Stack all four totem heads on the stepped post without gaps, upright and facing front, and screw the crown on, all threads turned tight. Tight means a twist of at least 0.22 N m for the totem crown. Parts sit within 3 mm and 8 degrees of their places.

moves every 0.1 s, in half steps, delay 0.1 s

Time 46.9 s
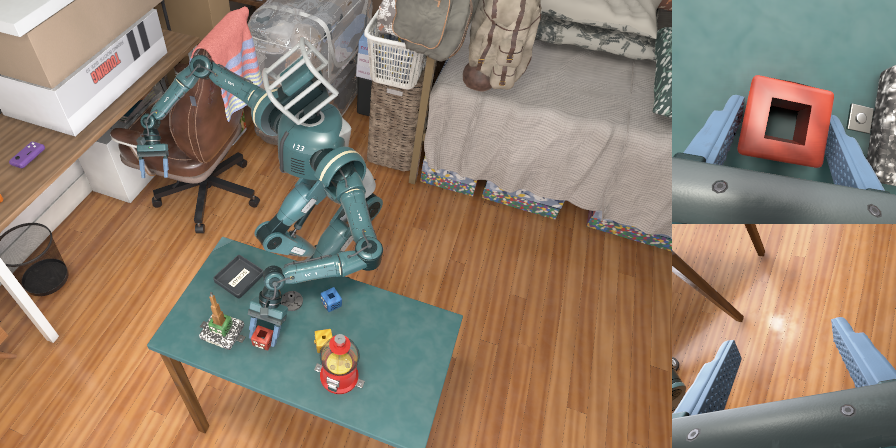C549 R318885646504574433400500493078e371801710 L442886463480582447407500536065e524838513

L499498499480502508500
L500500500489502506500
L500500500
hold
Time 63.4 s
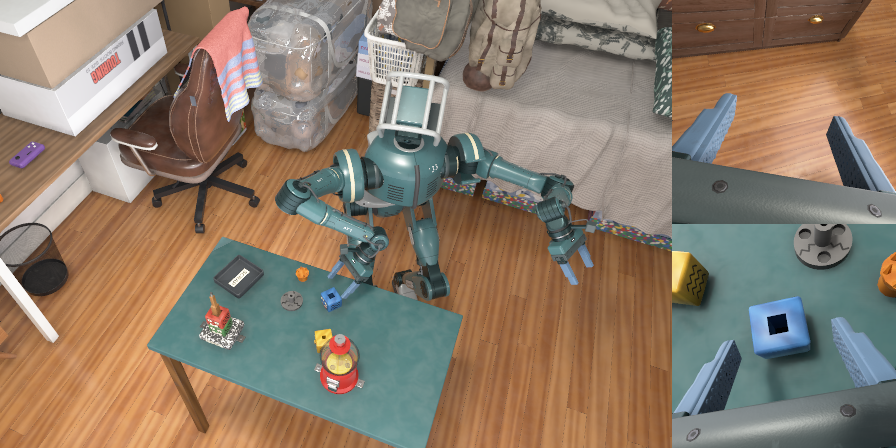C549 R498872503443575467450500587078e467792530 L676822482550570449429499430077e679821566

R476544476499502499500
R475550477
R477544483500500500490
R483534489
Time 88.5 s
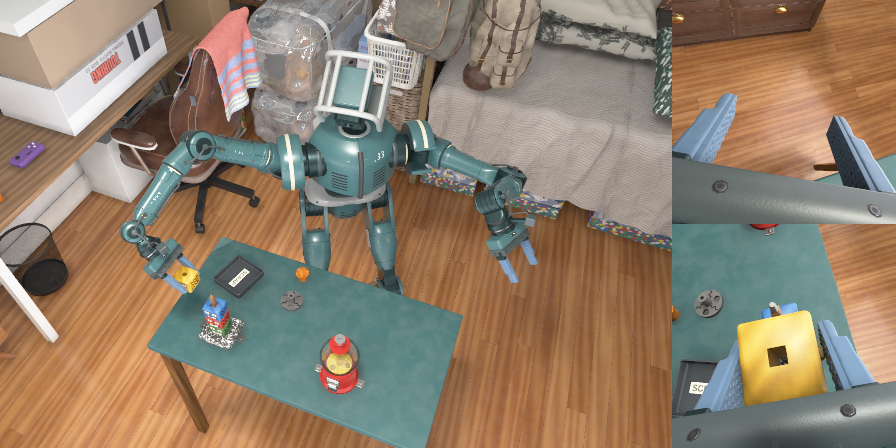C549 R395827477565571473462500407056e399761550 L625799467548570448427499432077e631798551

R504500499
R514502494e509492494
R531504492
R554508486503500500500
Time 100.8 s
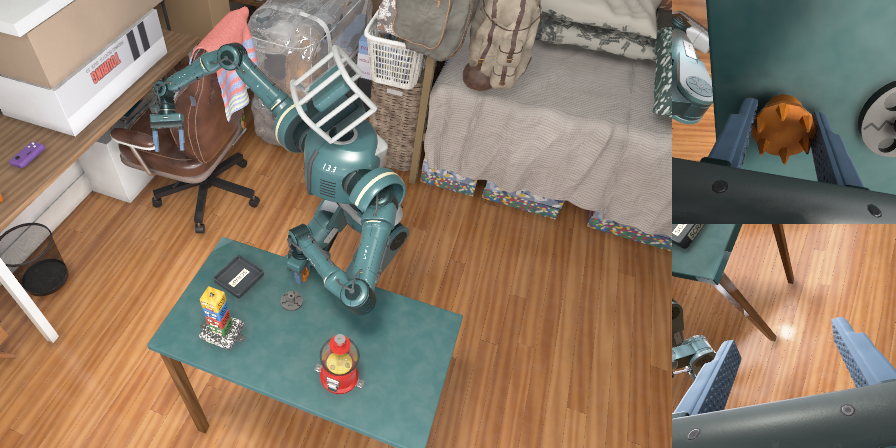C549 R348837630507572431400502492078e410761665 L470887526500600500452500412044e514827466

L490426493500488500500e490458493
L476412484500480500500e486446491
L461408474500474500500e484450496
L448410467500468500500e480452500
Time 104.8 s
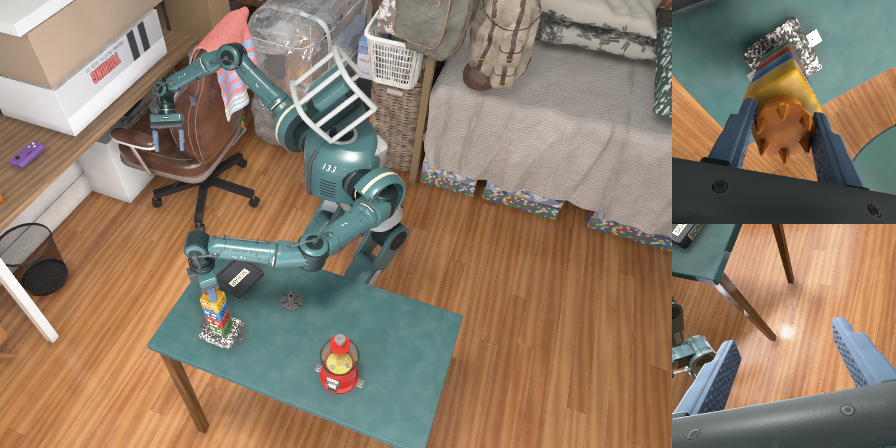C549 R348837630507572431400502492078e410761665 L409834473500600500535500406044e482794480

hold
hold
L500504503500524500500
L500504503500552500500
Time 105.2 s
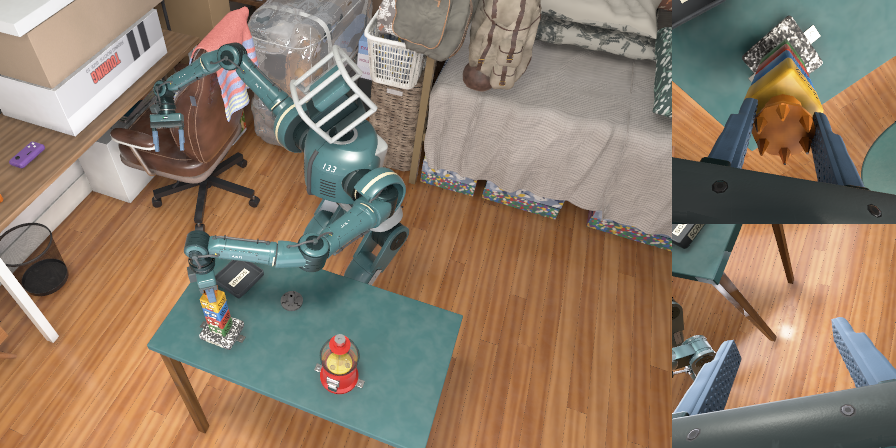C549 R348837630507572431400502492078e410761665 L409834473500600500527500404044e482794480

L501504501500580497500e503498500
L501506501500600497500
L500506503500610497500
L499506501500612497500
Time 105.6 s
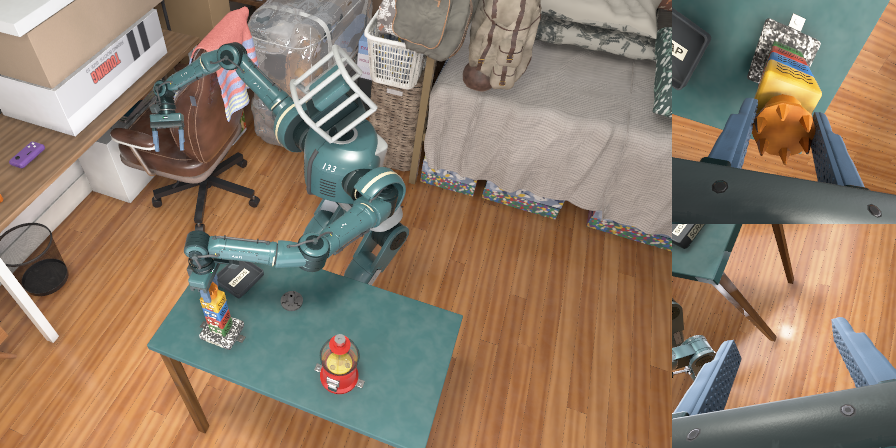C549 R348837630507572431400502492078e410761665 L409834473500600500468500405044e482793479

L499506501500614497500e501498501
L499506501501614499500
L500506503501614499500
L500506503500612497500
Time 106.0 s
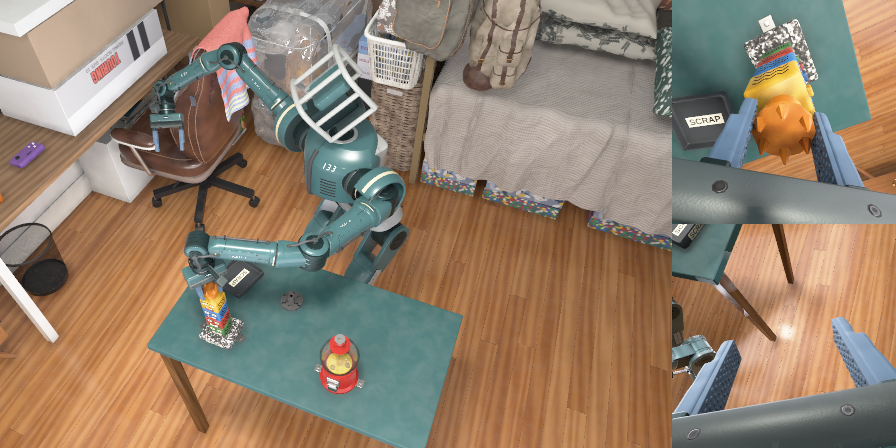C549 R348837630507572431400502492078e410761665 L409834473499600500410499457044e482793480

L500506503500612497500
L500506503500614497500e494498503
L500506503500614497500
L500506503499612496500
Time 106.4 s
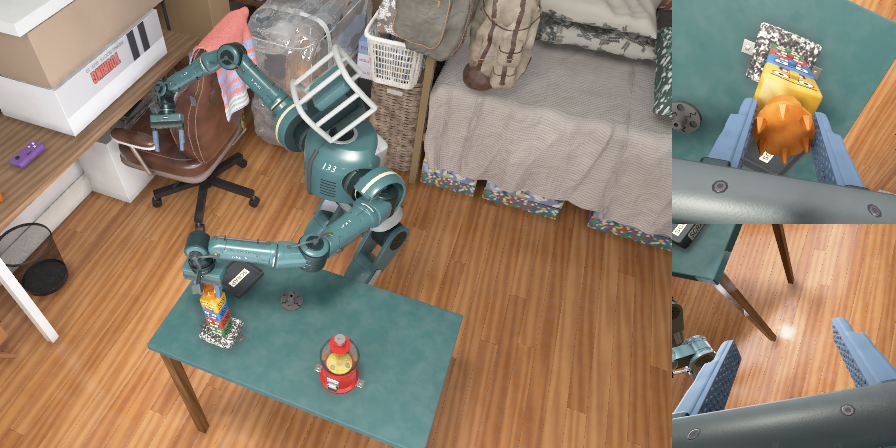C549 R348837630507572431400502492078e410761665 L408834473499600500406499535044e482794479

L500506503499612496500
L500504503499608496500e496498504
L500504503500586497500
L500504503499556499510
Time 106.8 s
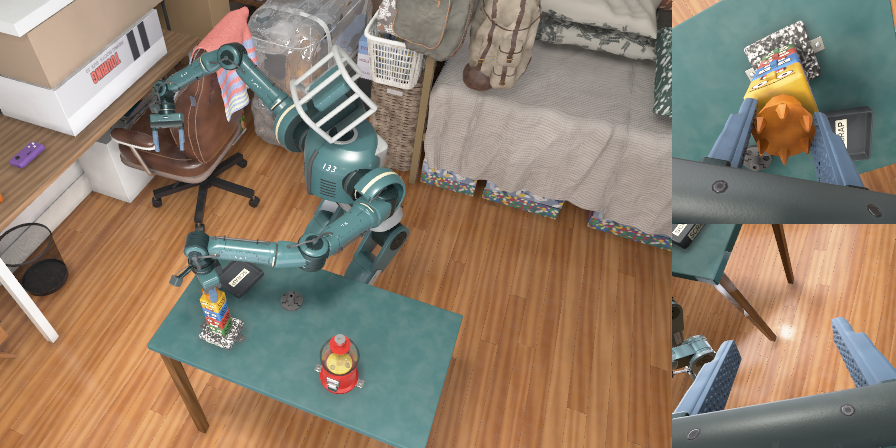C549 R348837630507572431400502492078e410761665 L408834473499600501456499590044e482794480

L500504503499528499508
hold
hold
L499500499500496500500
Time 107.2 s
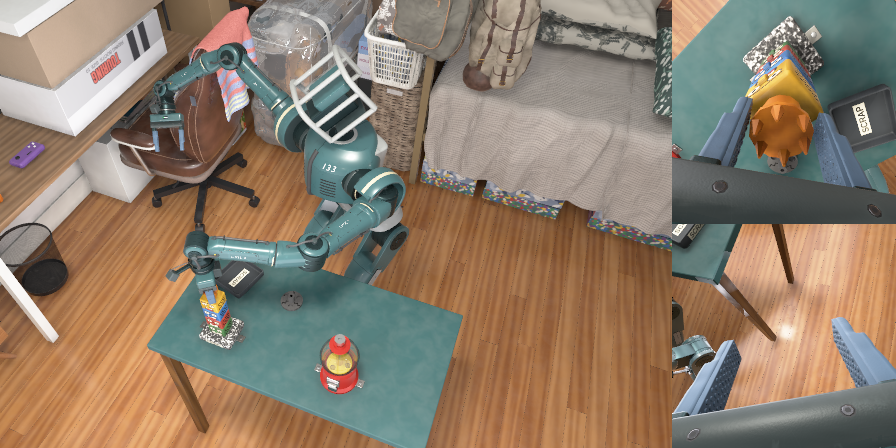C549 R348837630507572431400502492078e410761665 L408835474500600500473500596052e481794480

L499500499500474500500
L500500500499448501500
L500500500499418501500
L500500500500398500500e501496501
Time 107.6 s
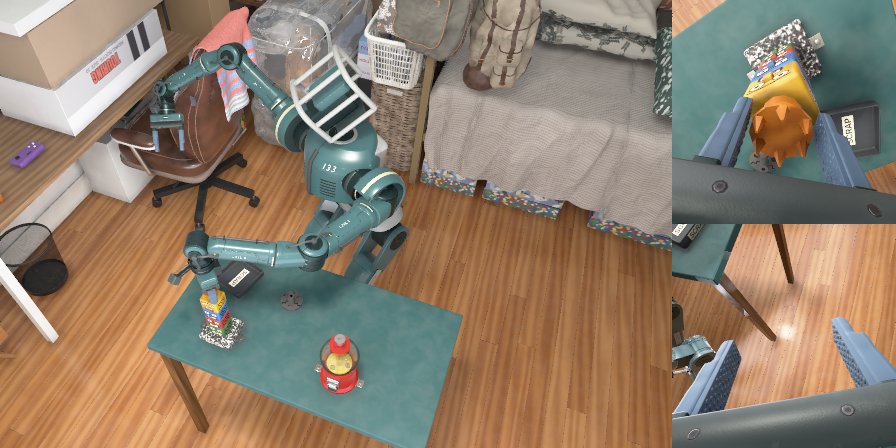C549 R348837630507572431400502492078e410761665 L408835473500600500450500587052e481794480

L500500500501386501500
L500500500499384501500
L501500499499384501500
L500500500501386501500e500496500
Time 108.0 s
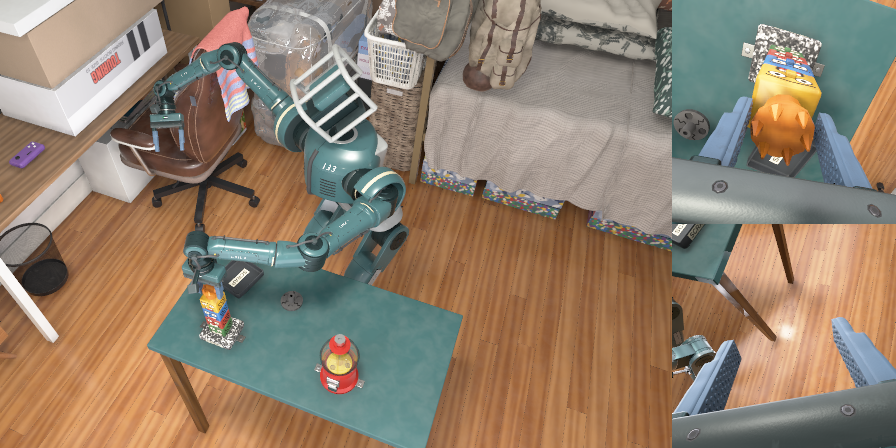C549 R348837630507572431400502492078e410761665 L408835473500600500403500525052e481794480

L500500500501384501500
L500500500499384501500
L501500501499384501500
L501500501501384501500e501496499
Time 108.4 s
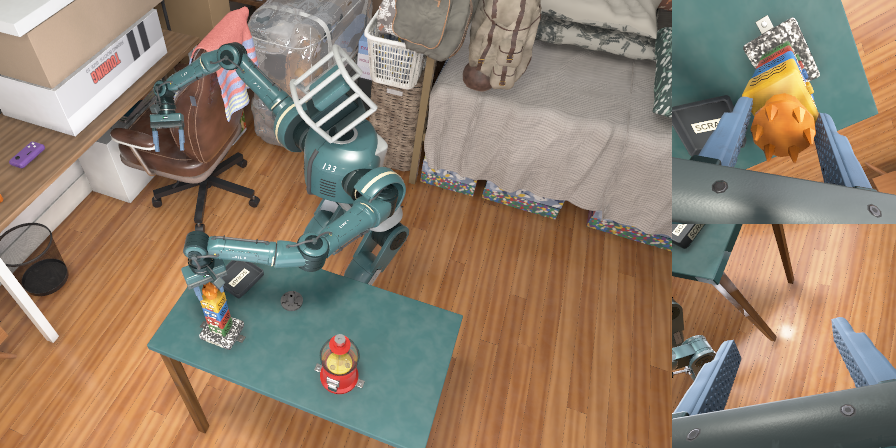C549 R348837630507572431400502492078e410761665 L408835473500600500416500446052e481794480

L501500499501386501500
L500500497499384501500
L500500500500384500500
L500500500501384501500e500498500
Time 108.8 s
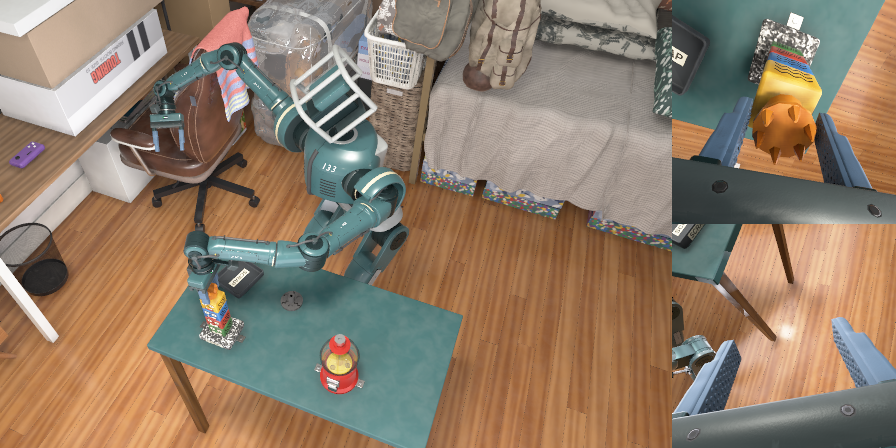C549 R348837630507572431400502492078e410761665 L408835473500600500483500401052e482794480

L500500500500386503500
L500500500499386501500
L501500501500384500500
L500500500501384501500e500496500
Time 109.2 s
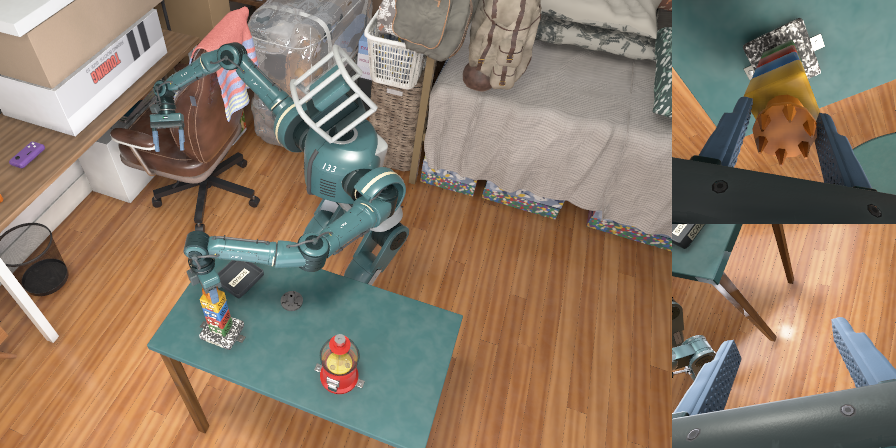C549 R348837630507572431400502492078e410761665 L408835473500600500560500420052e482794480

L500500500500384503500
L500500500499384501500
L500502500500386500500
L500502500501384501500e497498500
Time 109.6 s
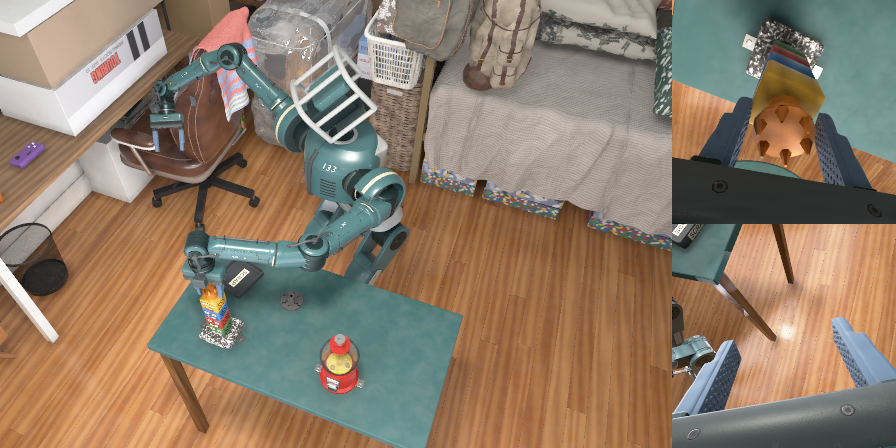C549 R348837630507572431400502492078e410761665 L408835473500600500600500490052e482794480

L500500500500384503500
L500498500499384501500
L500500500499384501500
L500500500499388501500e500494500
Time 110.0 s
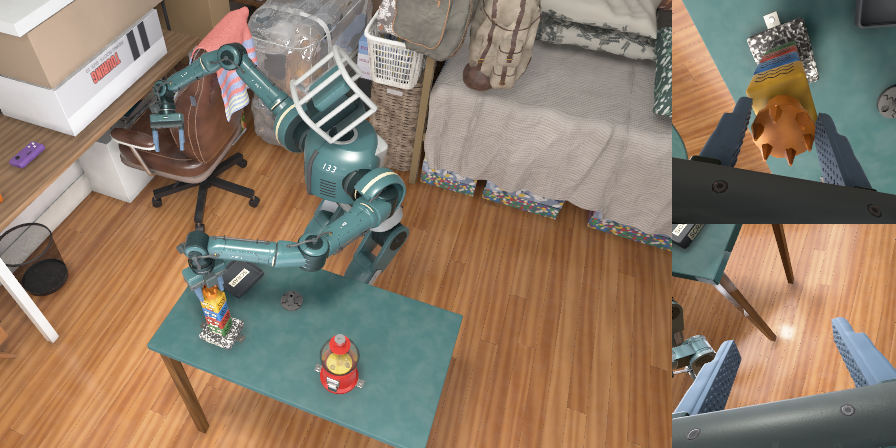C549 R348837630507572431400502492078e410761665 L408835473500600500575500566052e482794480

L501500499501406501500
L501498499501428501500
L500502500500460500500
hold
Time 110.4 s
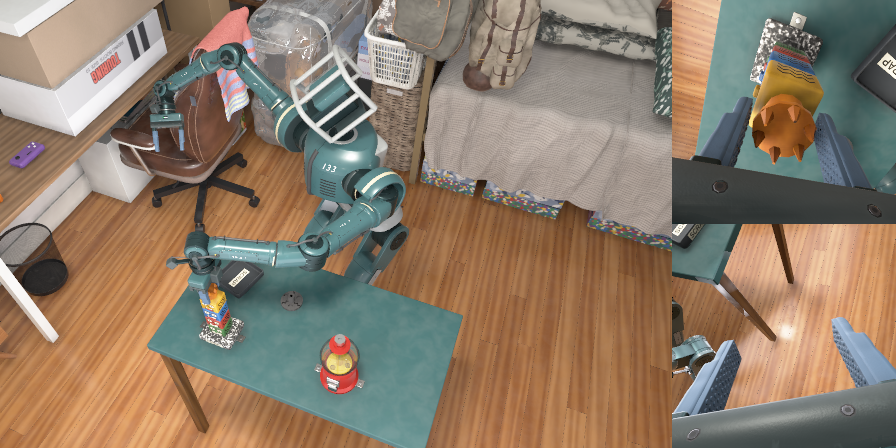C549 R348837630507572431400502492078e410761665 L409835473500600500523500597052e482793480

L500500500500498500500
L500500500500500500481
hold
hold
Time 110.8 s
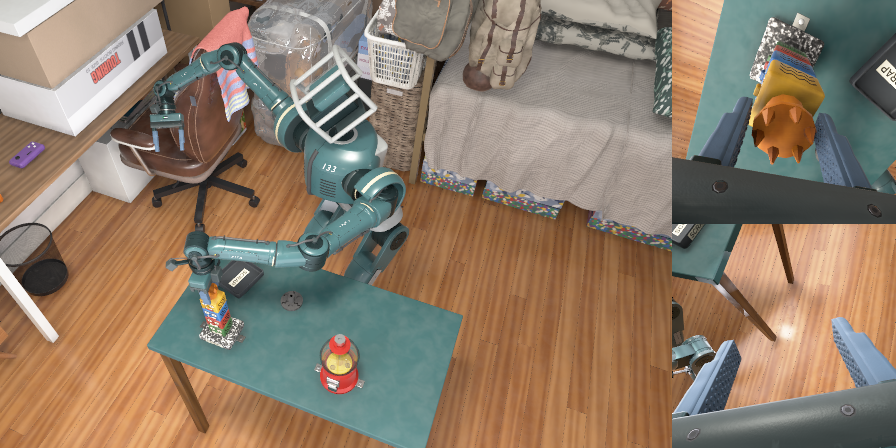C549 R348837630507572431400502492078e410761665 L408835473500600500520500598049e482793480

hold
hold
hold
L501500501500526500500
L501500501500554500500
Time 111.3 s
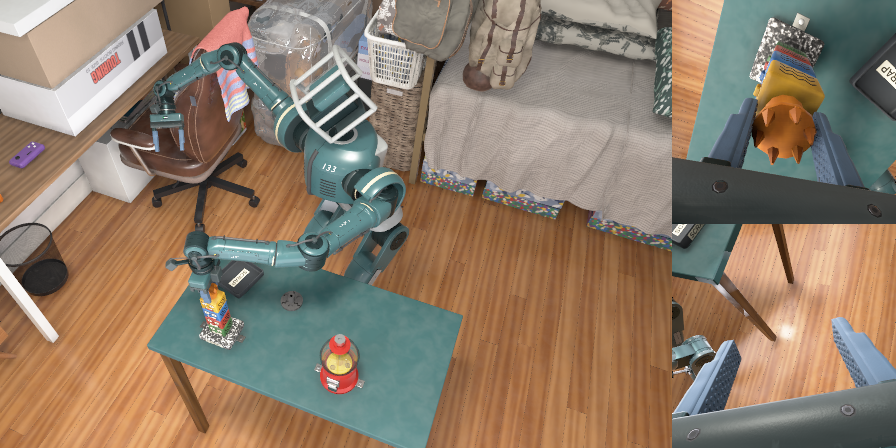C549 R348837630507572431400502492078e410761665 L408835473500600500521500598044e482793480

L501500501500584500500
L500500500501604499500
L500500500500616497500e500496503
L500500500499618499500
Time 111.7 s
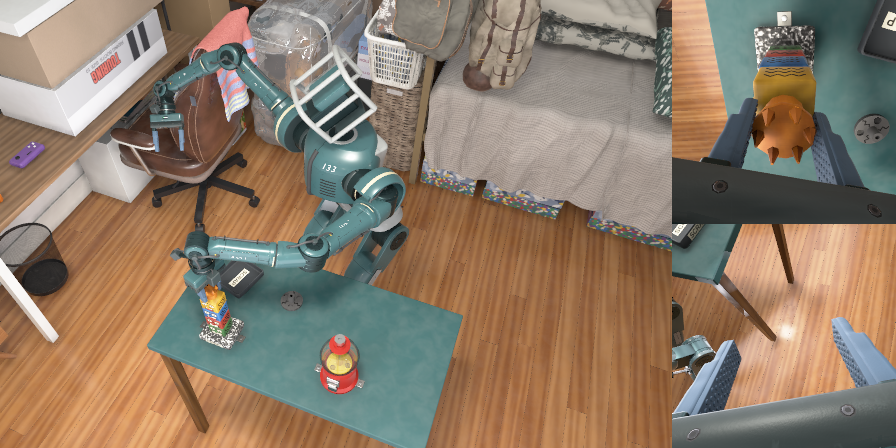C549 R348837630507572431400502492078e410761665 L408835473500600500567500574044e482794480

L500500500500618497500
L500500500500618497500
L500500500500618497500e501498501
L500500500500616497500
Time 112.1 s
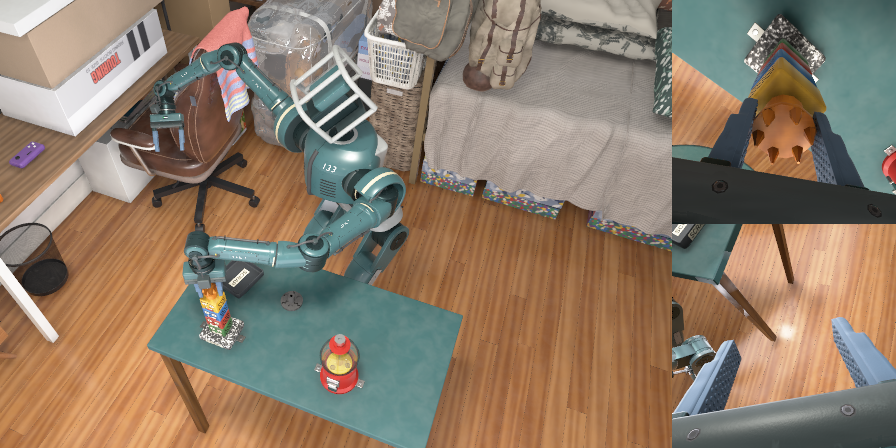C549 R348837630507572431400502492078e410761665 L408835473499600500600501499044e482794480

L500500500500616497500
L500500500499618496500
L500500500499618496500e499496504
L500500500497618497500
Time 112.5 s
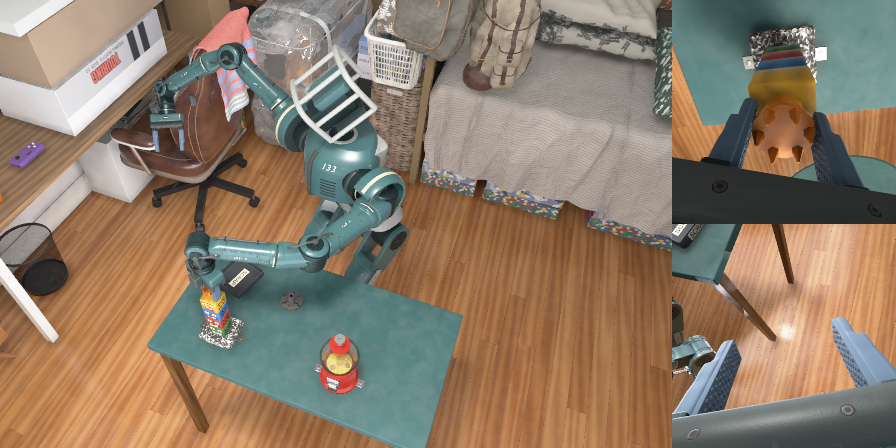C549 R348837630507572431400502492078e410761665 L409835473499600501567501426044e482794479

L500500500499618499500
L500500500499618499500
L500500500499616499500e501496501
L500500500499618499500
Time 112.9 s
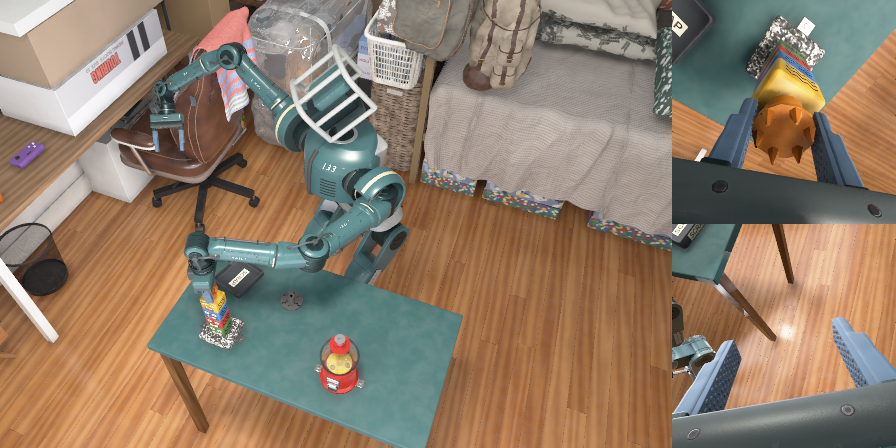C549 R348837630507572431400502492078e410761665 L409835473500600501489501401044e482794479

L500500500499618499500
L500500500499618499500
L499500501499618499500
L499500501499616499500e501496501
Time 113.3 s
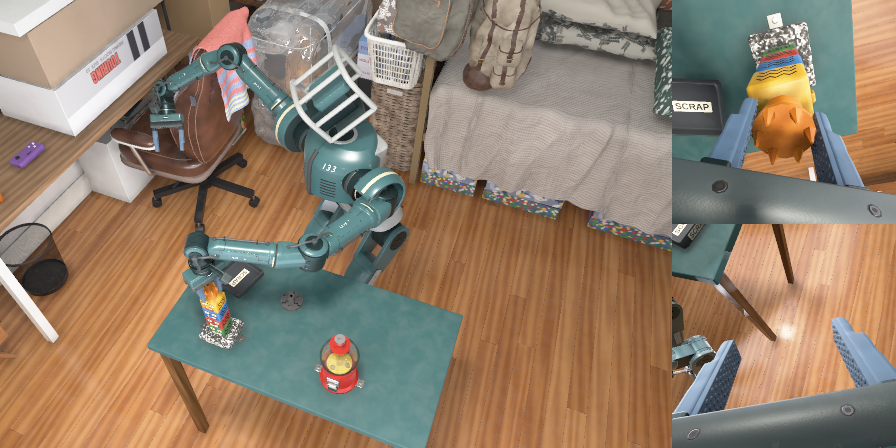C549 R348837630507572431400502492078e410761665 L409835473500600501419500441044e482794480

L500500503500616500500
L501500501501618499500
L501500501500618497500
L501500501500618497500e499496501
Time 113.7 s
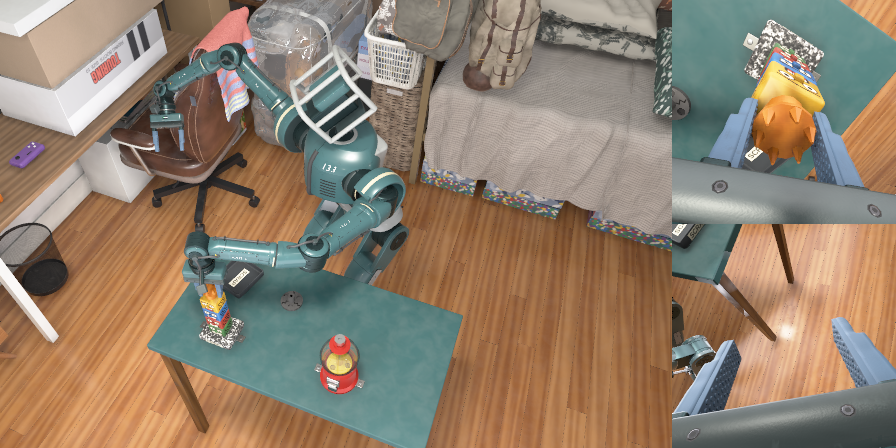C549 R348837630507572431400502492078e410761665 L408835473499600500402499520044e482794479

L501500501500618497500
L501500501500612497500
L501500501499588499500
L501500501499556499510
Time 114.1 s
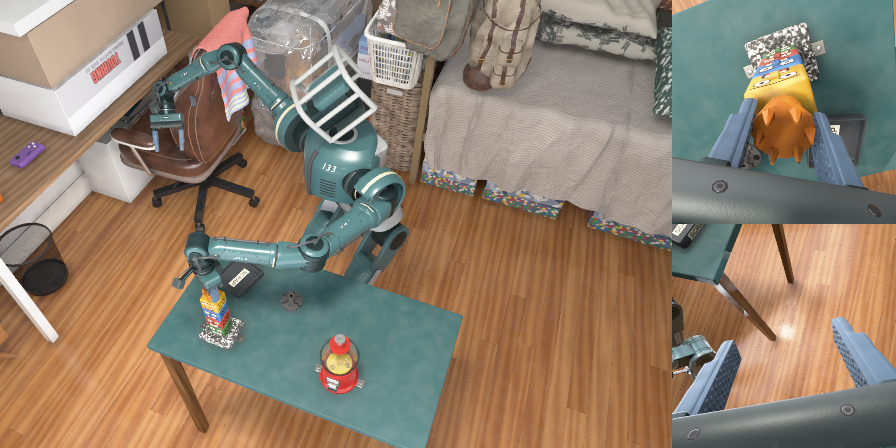C549 R348837630507572431400502492078e410761665 L408835473499600501448499586044e482794479

L501500501499528499509
hold
hold
L499500499499494499500
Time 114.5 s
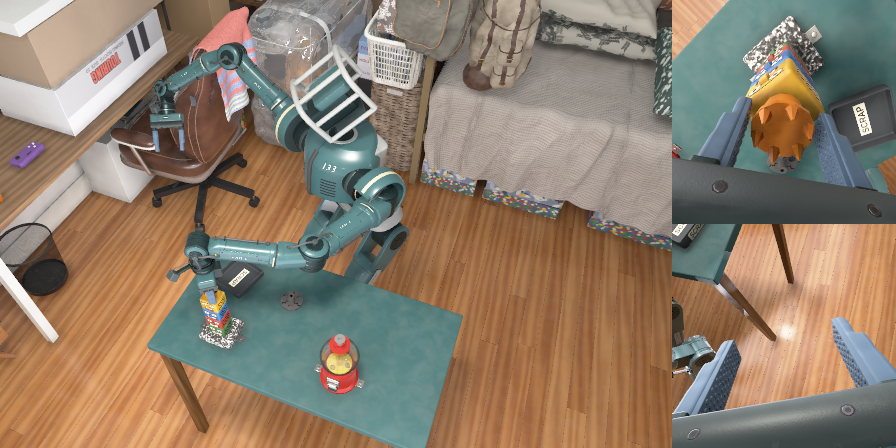C549 R348837630507572431400502492078e410761665 L409835473500600500473500596053e482794479

L500500500500474500500
L500500500500450500500e503494500
L501502499499420501500
L500500500499398501500
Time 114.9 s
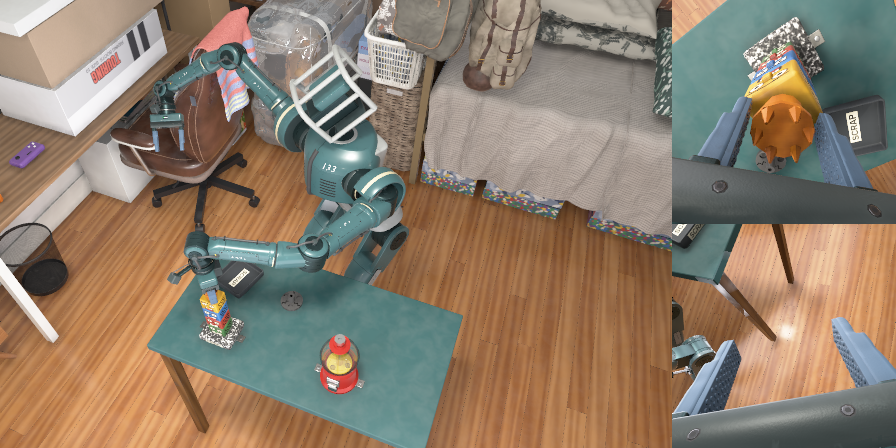C549 R348837630507572431400502492078e410761665 L409835473500600500456500590053e482794480

L500500500500388503500
L500500500501386501500e503498500
L500500500501386501500
L500500500500386500500
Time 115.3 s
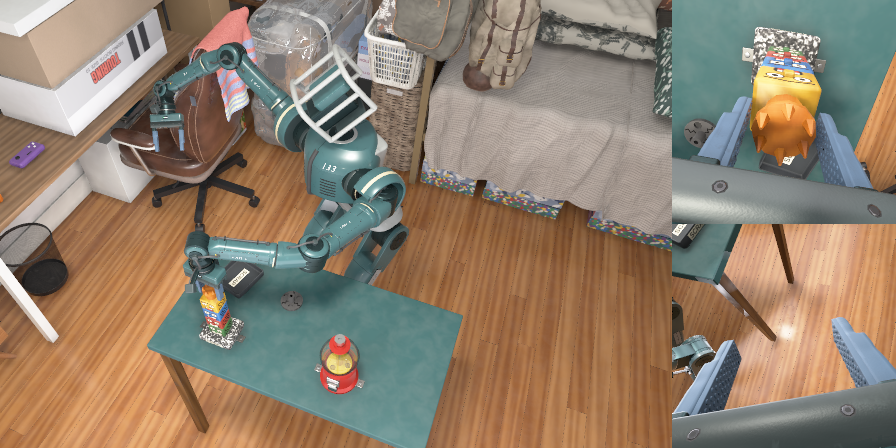C549 R348837630507572431400502492078e410761665 L409835473500600500406500535053e482794479

L500500500500386500500
L500500500499386501500e500496500
L500500500499386501500
L500498500499386501500
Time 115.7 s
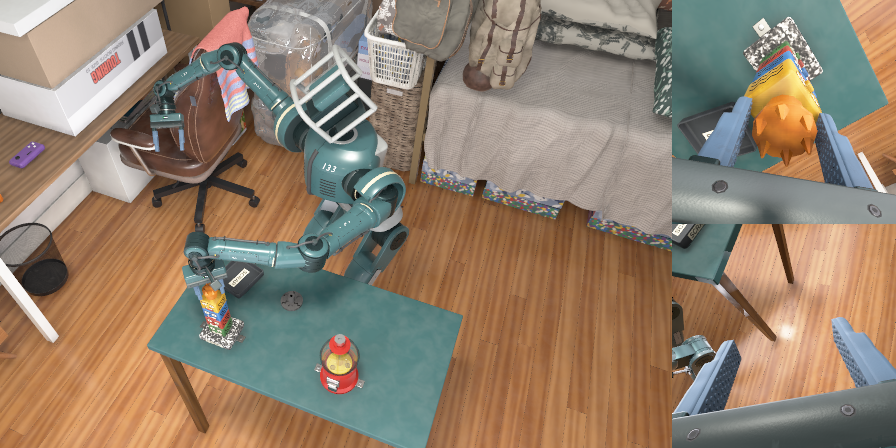C549 R348837630507572431400502492078e410761665 L408835473500600500410500456053e482794480

L500500500501386501500
L500500500501386501500e500498500
L501500499501386501500
L501500499499386501500
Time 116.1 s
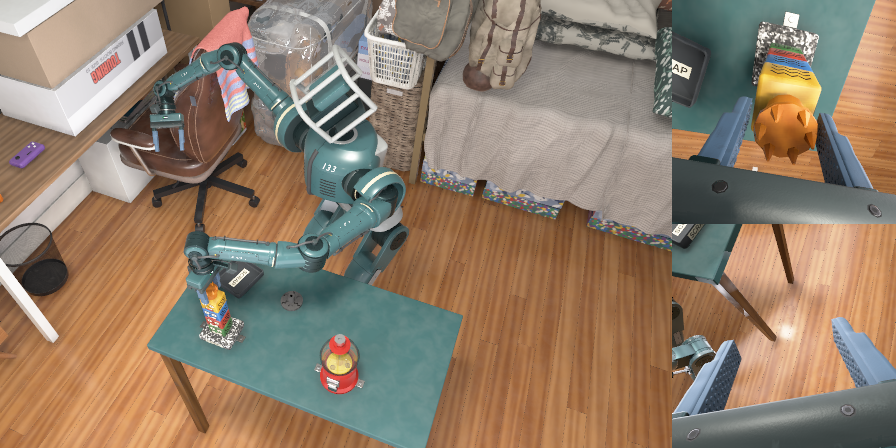C549 R348837630507572431400502492078e410761665 L408835473500600500470500405053e482794480

L500500500499388501500
L500500500499388501500e500496500
L499500501501386501500
L500500500501384501500
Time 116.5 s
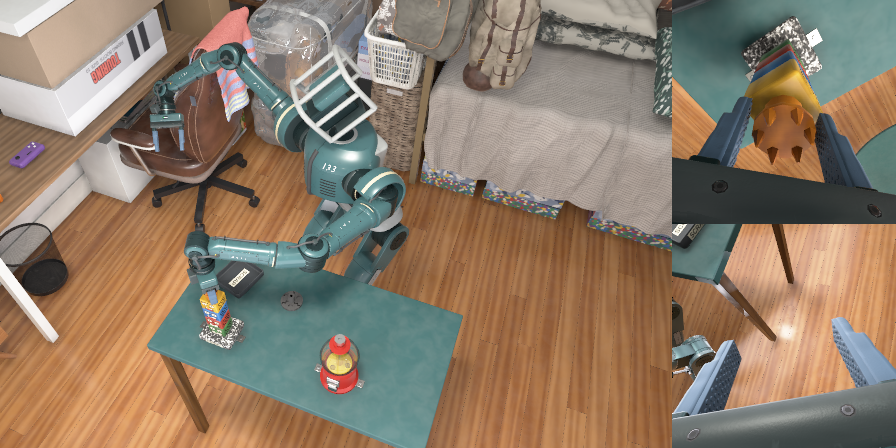C549 R348837630507572431400502492078e410761665 L409835473500600500548500412053e482794480

L500500500501386501500e500498500
L500500500499386501500
L500500500499386501500
L500500500499386501500
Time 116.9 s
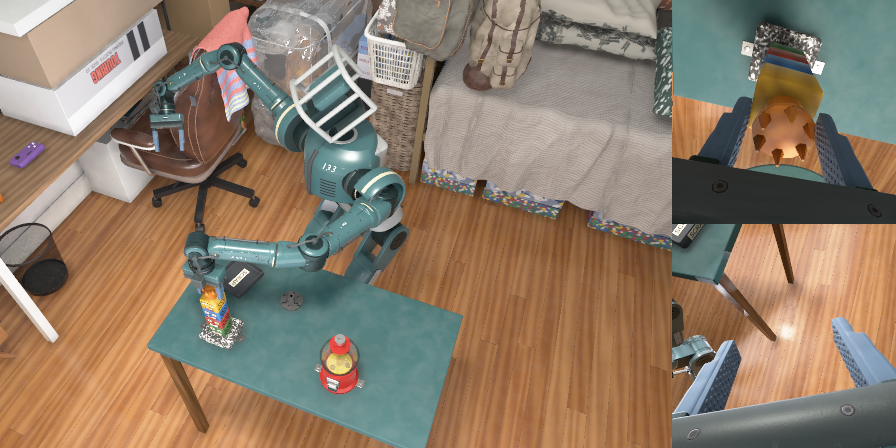C549 R348837630507572431400502492078e410761665 L409835473500600500597500475053e482794480

L500500500500386503500e499496499
L500500500501390501500
L500500500501408501500
L500500500500430500500
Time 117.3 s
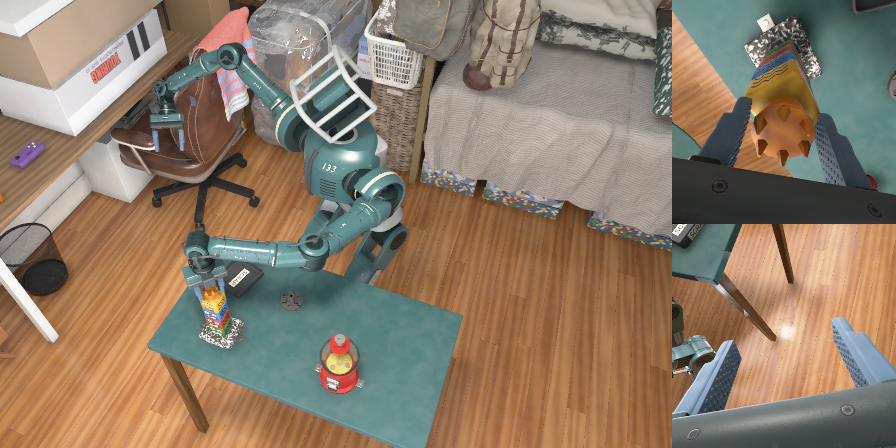C549 R348837630507572431400502492078e410761665 L409835473500600500585500552053e482794480

L500500500499460501500
L500500500
L500500500500498500500
L500500500500500500480
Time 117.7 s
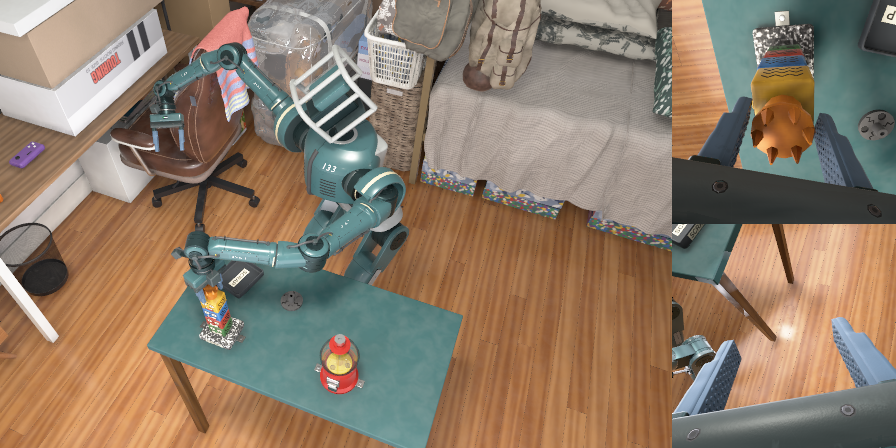C549 R348837630507572431400502492078e410761665 L409835473500600500563500577053e482794479

hold
hold
hold
hold
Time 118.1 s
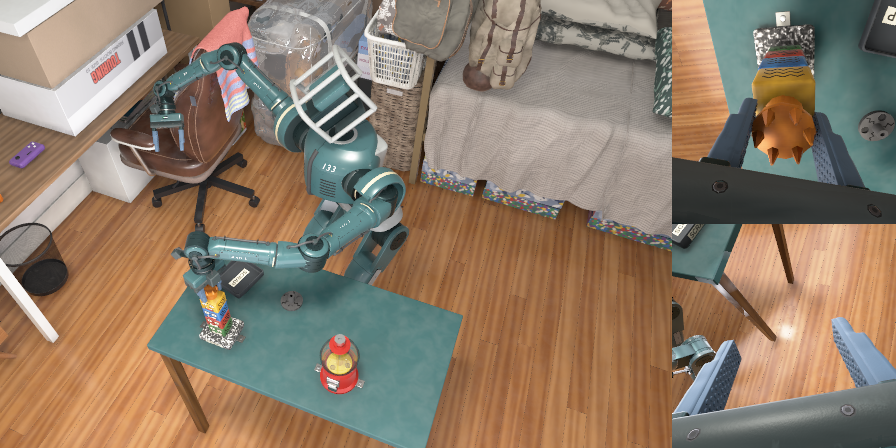C549 R348837630507572431400502492078e410761665 L408835473499600500563501577045e482794479

hold
L501500501501526499500
L501500501500554497500
L501500501500584497500e501494501
L500500500500604497500
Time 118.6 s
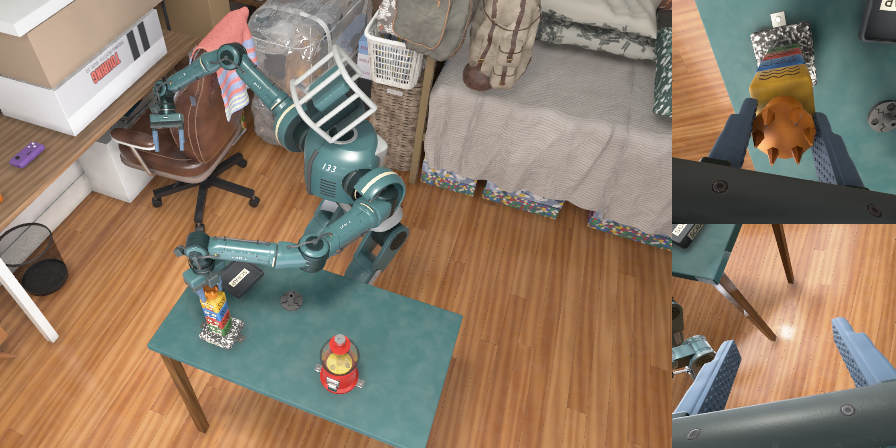C549 R348837630507572431400502492078e410761665 L408835473500600500576501565045e482794479

L500500500501614496500
L500500500501616496500
L500500500501616496500
L500500500500616497500e497494503
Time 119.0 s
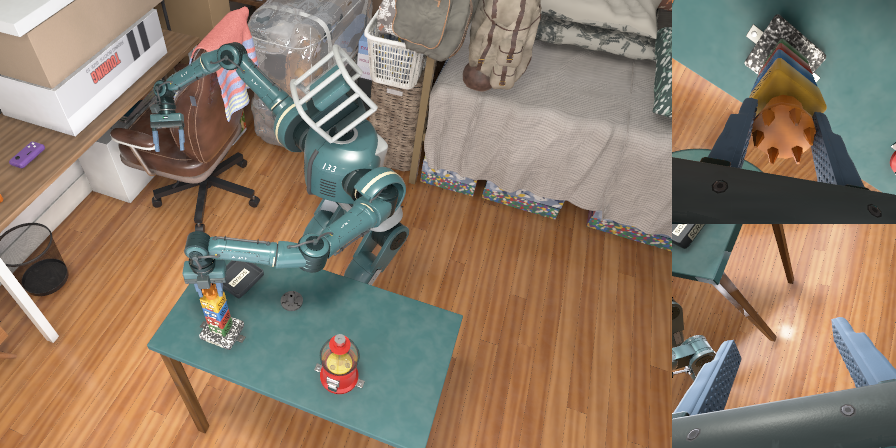C549 R348837630507572431400502492078e410761665 L408835473499600500600501493044e482794479

L500500500500616497500
L500500500499616499500
L500500500497616497500
L500500500497616497500
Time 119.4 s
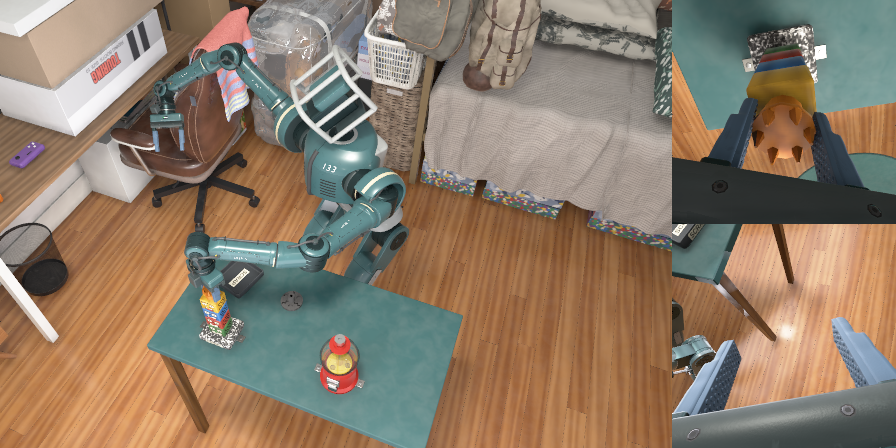C549 R348837630507572431400502492078e410761665 L409835473499600501563501422044e482794479

L500500500497616497500e497496503
L500500500497616497500
L500500500499616499500
L499502501499616499500
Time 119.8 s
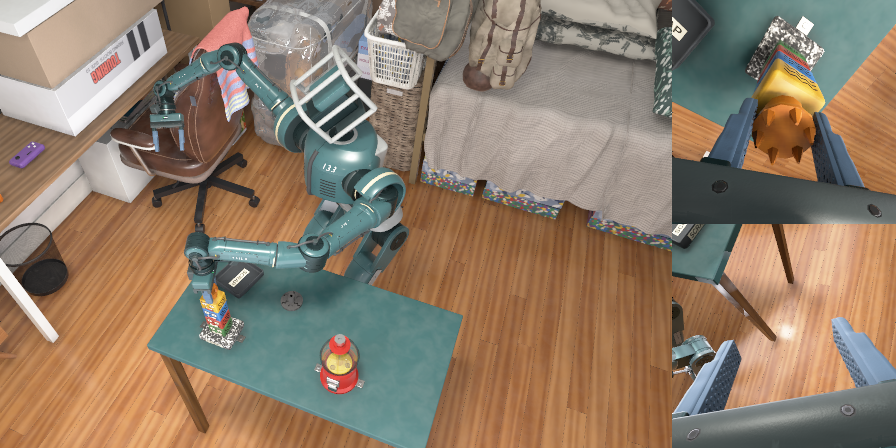C549 R348837630507572431400502492078e410761665 L409835473500600501486501401045e482794480

L499502501499616499500e499496501
L499502501499616499500
L499502501500618500500
L499502501500618500500
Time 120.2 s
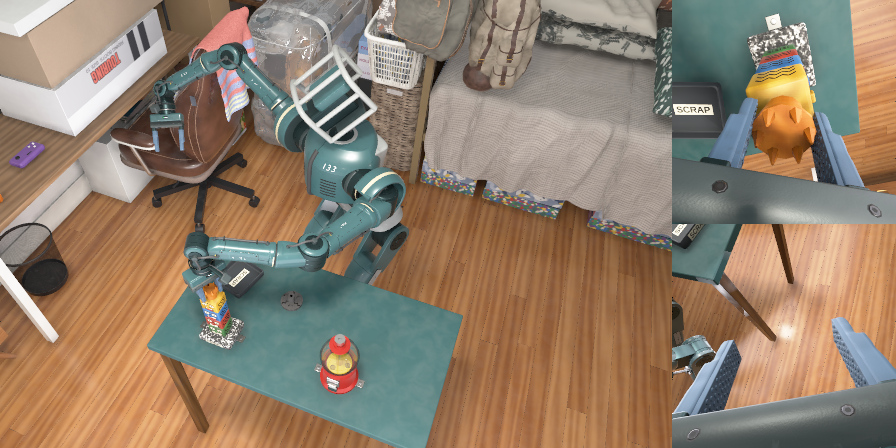C549 R348837630507572431400502492078e410761665 L409835473500600500418500443045e482794480

L500502503501616499500
L500502503500616497500e499496501
L500502503500616497500
L501502501500616497500
